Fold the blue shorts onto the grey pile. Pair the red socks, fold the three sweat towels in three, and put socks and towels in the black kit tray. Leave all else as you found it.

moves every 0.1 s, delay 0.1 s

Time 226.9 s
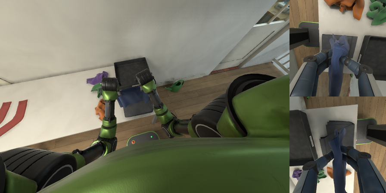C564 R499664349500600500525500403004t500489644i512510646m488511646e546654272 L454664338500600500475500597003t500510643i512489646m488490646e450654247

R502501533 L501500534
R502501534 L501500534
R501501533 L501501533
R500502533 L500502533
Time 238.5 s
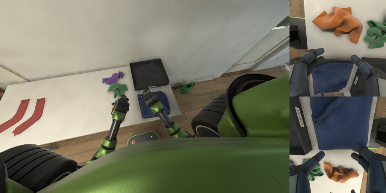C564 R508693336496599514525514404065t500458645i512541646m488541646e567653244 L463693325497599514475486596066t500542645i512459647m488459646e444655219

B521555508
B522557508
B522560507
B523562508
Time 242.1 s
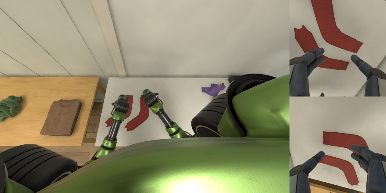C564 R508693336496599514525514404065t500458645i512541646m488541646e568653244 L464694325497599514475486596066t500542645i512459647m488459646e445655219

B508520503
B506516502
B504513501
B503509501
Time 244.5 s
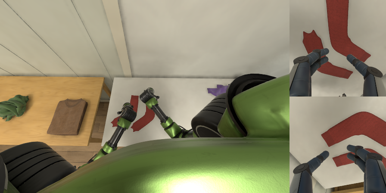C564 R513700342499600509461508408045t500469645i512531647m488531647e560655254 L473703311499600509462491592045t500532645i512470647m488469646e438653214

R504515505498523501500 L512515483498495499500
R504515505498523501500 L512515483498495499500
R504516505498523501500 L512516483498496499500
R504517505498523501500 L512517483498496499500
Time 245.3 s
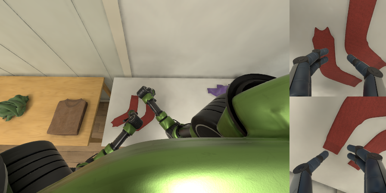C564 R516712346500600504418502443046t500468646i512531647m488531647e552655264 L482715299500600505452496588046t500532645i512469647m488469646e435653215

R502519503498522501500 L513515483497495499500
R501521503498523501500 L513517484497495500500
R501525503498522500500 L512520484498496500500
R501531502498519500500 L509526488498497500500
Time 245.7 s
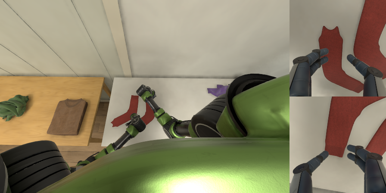C564 R516719348500600502405500468046t500468646i512531647m488531647e548655270 L486720293500600502447499585046t500532645i512469647m488469646e434654218

R501534501499514500500 L506530491
R501531500500509500500 L504528495
R500523500500505500500 L502523497
R500513499 L501514499
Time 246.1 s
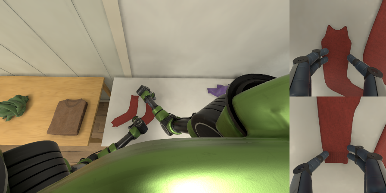C564 R516730349500600500401500487046t500468646i512531647m488531647e544654276 L489730290500600500445500583046t500532645i512469647m488469646e436654220

R500505499 L500506499
hold
hold
hold
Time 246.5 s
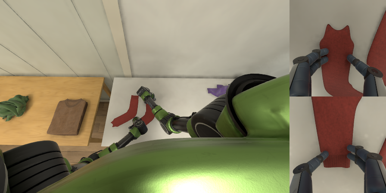C564 R516734349500600500401500489046t500468646i512531647m488531647e544653277 L489734290500600500445500583046t500532645i512469647m488469646e436654221

R500500499 L500500499
R500501499 L500501499
R500502499 L500502499
R500502499 L501503499
R500502499
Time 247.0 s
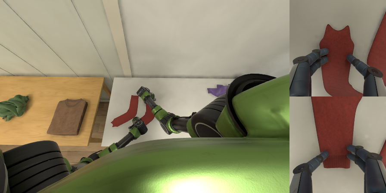C564 R516734349500600500401500489046t500468646i512531647m488531647e543653277 L489734290500600500445500583046t500532645i512469647m488469646e436654220

R500502499 L501502500
R500502499 L500502500
R500502499 L500503499
hold
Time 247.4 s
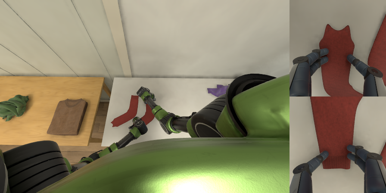C564 R516735349500600500401500489046t500468646i512531647m488531646e543653278 L489735290500600500445500584046t500532645i512469646m488469646e436654221

R501502499 L500502499
hold
Lm500499501
hold
Rt500499500 Li500499501
Rt500504500i500496500m500496500 Lt500496500i500503500m500504500
Rt500505500i500495500m500495500 Li500504500m500505500
Ri500495500 Lt500495500i500505500m500501500
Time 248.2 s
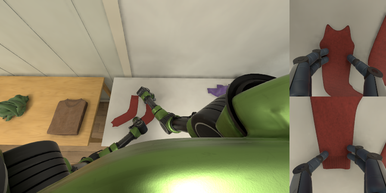C564 R516735349500600500401500489045t500469645i512531647m488530646e543653278 L489735290500600500445500584044t500531645i512470646m488471646e437654221

Rt500505500i500495500m500495500 Lt500496500m500498500
Rt500505500i500495500m500495500 L499501499t500496500i500504500
Rt500505500i500495500 Lt500496500i500504500
Rt500505500i500495500m500496500 Lt500496500i500504500
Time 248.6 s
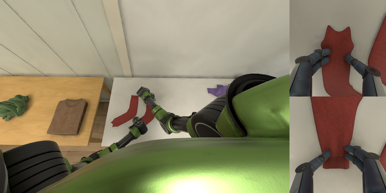C564 R516735349500600500401500489033t500474645i512525647m488524646e543653278 L489735290500600500445500584036t500526645i512474646m488472646e436654221

Rt500505500i500495500m500496500 L500502499t500496500i500504500
Rt500504500i500495500m500496500 Lt500496500i500504500
Rt500504500i500495500m500496500 Lt500496500i500504500
Rt500504500i500495500m500496500 Lt500496501i500504501
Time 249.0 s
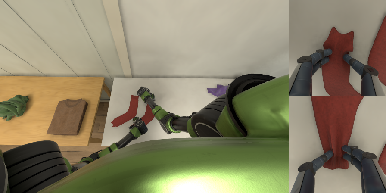C564 R516735349500600500401500489022t500480645i512519646m488520646e543653278 L489735290500600500445500584030t500522645i512478646m488472646e437654221

R500502499t500504500i500495500m500496500 Lt500496501i500504501
Rt500504500i500495500m500496500 Lt500496500i500504500
Rt500504500i500496500m500496500 Lt500495500i500505500
Rt500504500i500496500m500496500 Lt500495500i500505500
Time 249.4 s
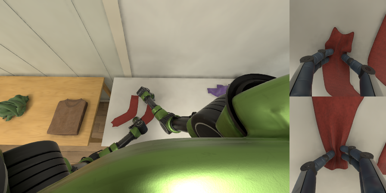C564 R516735349500600500401500489013t500485645i512514646m488515646e543653278 L489735290500600500445500584023t500517646i512482647m488471646e437654221

Rt500504500i500496500m500496500 L499501499t500495500i500505500
Rt500504500i500496500m500496500 Lt500495500i500505500
Rt500504500i500496500m500496500 L500502499t500495500i500505500
Rt500504500i500496500m500496500 Lt500495500i500505500
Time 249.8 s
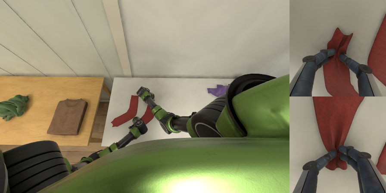C564 R516735349500600500401500489005t500489645i512510646m488511646e543653278 L489735290500600500445500584015t500511645i512487647m488471646e436654221

Rt500504500i500495500m500496500 Lt500495500i500505500
Rt500502500i500495500m500496500 Lt500495500i500505500
Rt500499500i500495500m500495500 Lt500495500i500505500
Ri500494500m500494500 Lt500495500i500506500
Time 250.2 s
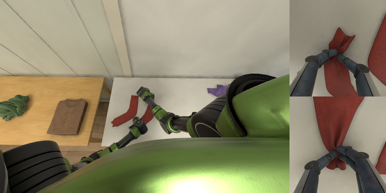C564 R516735349500600500401500489000t500490646i512507647m488508647e543653278 L489735290500600500445500583008t500506646i512491647m488471646e437654221

Ri500493500m500494500 Lt500494497i500505498m500504500
R502502498m500493499 L499502498t500485492i500513494m500512498
Rt500511496i500492496m500492496 Lt500478486i500519490m500518495
Rt500520491i500486492m500486493 Lt500477486i500521490m500516495
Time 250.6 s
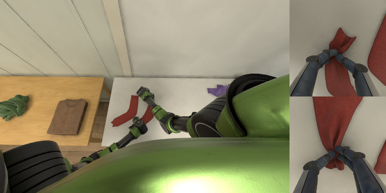C564 R516735349500600500401500489000t500487646i512503648m488504648e543653278 L489735290500600500445500583002t500503645i512491647m488478645e437654221

Rt500526486i500482489m500482489
R501501499m500482490 L500502499
Lm500505499
R501502499
hold
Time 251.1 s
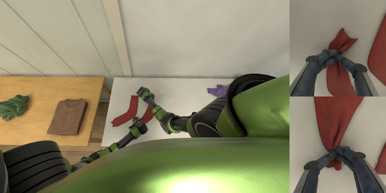C564 R516735349500600500401500489000t500490645i512502647m488503646e543653278 L489735290500600500445500584000t500501644i512491647m488487643e437654221

Li500522490
hold
Lm500505498
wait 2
Lt500480488
hold
R500499499 L500500498
R501495499 L500496498i500523490
R501490499 L500491498
R501485499 L500486499t500482489i500524489
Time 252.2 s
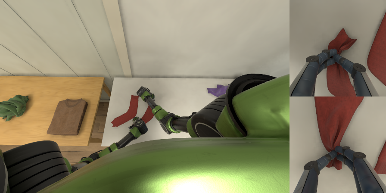C564 R516734349500600500401500489000t500490645i512502647m488503646e543653277 L489734290500600500445500583000t500496642i512490648m488488643e436654221

R500483498 L499484499t500484490m500505499
R498482499 L497484499i500524488
R496483499 L496484499
R494484500 L494484500i500525488m500505498
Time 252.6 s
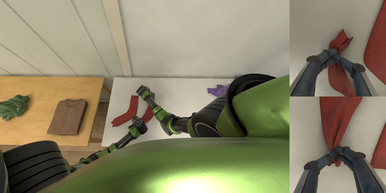C564 R516728349500600500401500489000t500490645i512502647m488503646e544654276 L488729290500600500445500584000t500496642i512490648m488488643e435654220

R494487500500501500500 L493487501
R495490501 L494490501
R497494500 L496494500
hold
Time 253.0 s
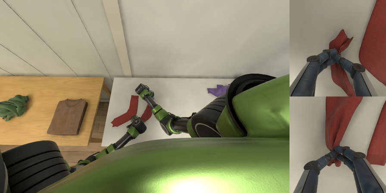C564 R514724349500600500401500489000t500490645i512502647m488503646e544654276 L486724290500600500445500583000t500496642i512490649m488488643e434653218

hold
hold
R496498500 L495498500501501500500
R491497501 L490497502
R484495502500501500500 L482495503501502500500
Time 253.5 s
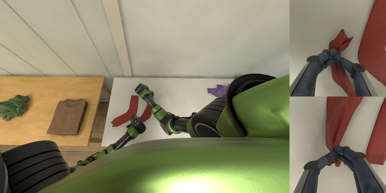C564 R513724349500600500401500489000t500490645i512502647m488503646e543653276 L485724290500600500446500584000t500496642i512490649m488488643e433653217

R480494502500502500500 L477494504500502500500
R477494502 L473494505500503500500
R476494503500502500500 L472495505
R476496503500502500500 L472496505501502501500
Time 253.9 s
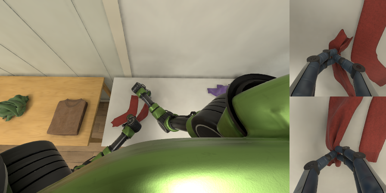C564 R506722350500600500400500491000t500490645i512502647m488503646e540652280 L477722292500600500448500585000t500496642i512490649m488488643e432652212

R476497503500502500500 L472497505501502501500
R476499503500502500500 L473499505501503501500
R476500503500502500500 L473500505
R477500503500502500500 L472500505500502500500
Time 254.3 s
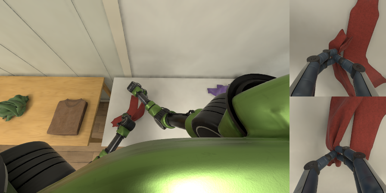C564 R497721351500600500400500494000t500490645i512502647m488503646e535650284 L467721294500600500450500587000t500496642i512490649m488488643e433651206

R477501502500502500500 L472501505500502500500
R476501502500502501500 L472502504500502500500
R476502502500502501500 L472503504501502501500
R477503502501502500500 L473503505501502501500
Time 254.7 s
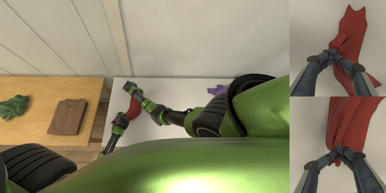C564 R489722352500600500400500496000t500490645i512502647m488503646e529647289 L457722296500600500452500588000t500496642i512490649m488488643e437650201

R478505503501502500500 L473505505500502501500
R479509503500502500500 L475509505500502500500
R480512502500502501500 L477513504500502500500
R483514502 L480514504
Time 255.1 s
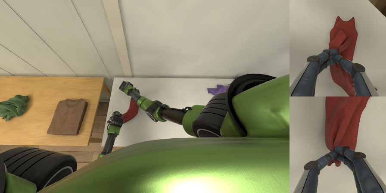C564 R481724354501600500400501499000t500490645i512502647m488503646e522643294 L448724298500600500455500589000t500496642i512490649m488488643e443650199

R486514501500501501500 L484514503
R490512501500501500500 L488512502501501501500
R493509500 L492510500
R497505500
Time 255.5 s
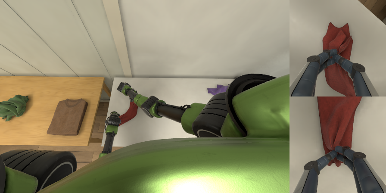C564 R476729354500600500400500500000t500490645i512502647m488503646e515637299 L442729299500600500456500590000t500496642i512491649m488488643e447650200

hold
R501500499
hold
hold
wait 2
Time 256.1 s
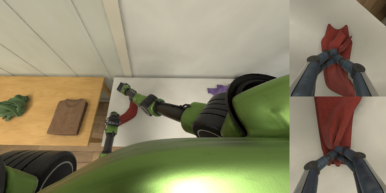C564 R475730354500600500400500500000t500490645i512502647m488503646e513635301 L441730299500600501456499590000t500496642i512491649m488488643e448650200

L501500500
hold
hold
L501499500
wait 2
R501501499 L501501499
R502503499 L502504498
R502506498 L502507498499500499500
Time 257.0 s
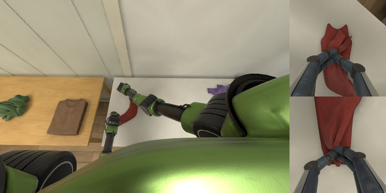C564 R475731354500600500400500500000t500490645i512502647m488503646e513635301 L441730300499600501456499590000t500496642i512491649m488488643e448650201

R503508498 L502508498
R503507498 L502507499
R502505499500500501500 L502505499500499500500
hold
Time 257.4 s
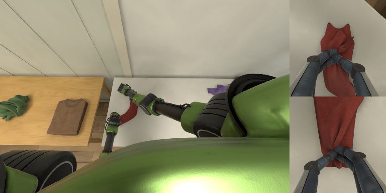C564 R476733354500600500400500500000t500490645i512502647m488503646e512634302 L442733299500600500456500590000t500496642i512491648m488488643e448651201

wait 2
Rt500523488m500483491 Lt500485490i500523489
Rt500513493i500493495m500494495 Lt500496496i500513493m500499501
Rt500493499i500514500m500514500 Lt500514501i500492498m500488503
Rt500478500i500523500m500520500 Lt500532504i500478499m500481504
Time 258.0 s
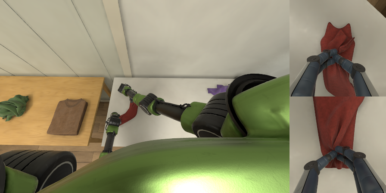C564 R476734354500600500400500500000t500490645i512503647m488503646e512634302 L442734299500600500455500589000t500496642i512491648m488488643e448651202

Rt500475501i500522500m500527500 Lt500532504i500478499m500482503
Ri500521500m500520500 Lt500527502i500483500
Rt500493500i500512500 Lt500513500
Rm500504500 Lt500505500
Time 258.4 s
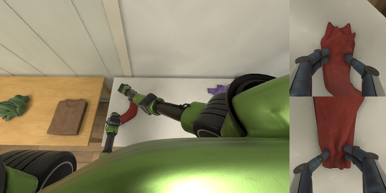C564 R476734354500600500400500500042t500468645i512526646m488528646e512634302 L442734299500600500455500589041t500528646i512471647m488470647e448651202

Ri500502500
hold
R501500499 L500500499
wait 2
R501500499 L501500499
R501501499
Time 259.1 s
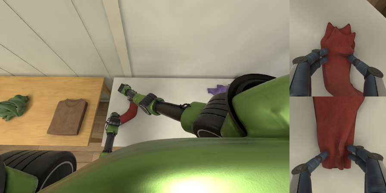C564 R476734354500600500400500500048t500467645i512532646m488532646e512634302 L442734299500600500455500589048t500533646i512468647m488468647e448651201

hold
L501500500
R501500499
R501501499 L501500500
L501500499
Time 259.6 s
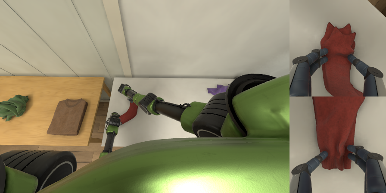C564 R476735354500600500400500500048t500467645i512532646m488532646e512634302 L442734299500600500455500589048t500533646i512468647m488468647e448651202

L501501499
Rt500501501
hold
hold
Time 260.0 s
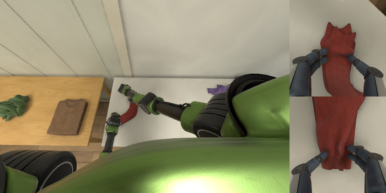C564 R476735354500600500400500500048t500467646i512532646m488532646e511633303 L442734299500600500455500589048t500533646i512468647m488468647e448651202

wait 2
R500491500t500491500i500508500m500508500 L501491500
R500480499t500489500i500509500 L500481500
R501471497500498500500t500490499 L499468499
R501469493500495500500t500497499 L498460499
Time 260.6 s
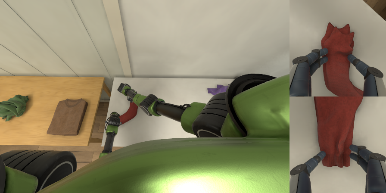C564 R476731354500600500400500500062t500459646i512538646m488538646e513635301 L442731299501600500455500589048t500533646i512468647m488468647e448651201

R499474485500489500500i500501500 L494461500
R498481479500483500500 L490468501500499500500
R497488474500478500500t500501500 L487476502
R497492473500476500500 L485481503500498500500
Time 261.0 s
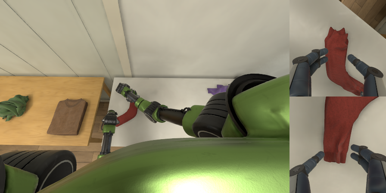C564 R475722349500600500401500486065t500458645i512540646m488540646e519642292 L439718300501600500455500589048t500533646i512468647m488468647e449650199

R497495472500476500500 L485484503
R497496472500476500500 L485486503500498501500
R497497472500477500500 L485486503
R497498472500477500500 L484485504500498501500
